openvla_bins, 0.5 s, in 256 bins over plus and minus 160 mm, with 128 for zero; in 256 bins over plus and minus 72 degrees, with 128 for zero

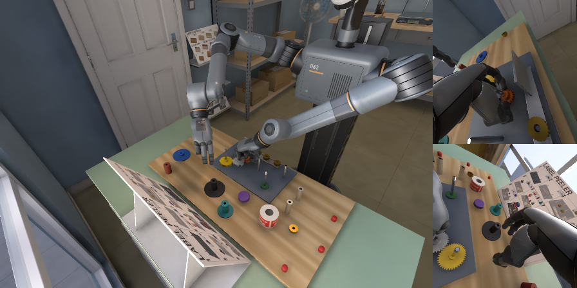R -31 35 804, 6 77 64, 6 63 -77, 58, tips 17 12 124, 27 89 124, 6 83 124, -13 40 66. L 126 66 902, 6 77 63, 91 22 -35, 13, tips 17 -26 108, 26 -66 109, 6 -45 63, -14 -42 56. Base. Camera 662, -6 -77 -64

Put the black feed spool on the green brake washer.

132 145 121 128 128 128 98 128 131 128 128 120 128 128 123 128 128 128 128 128 93 82 128 126 126 45 128 132 128 128 123 128 128 128 133 128 130 134 128 128 128
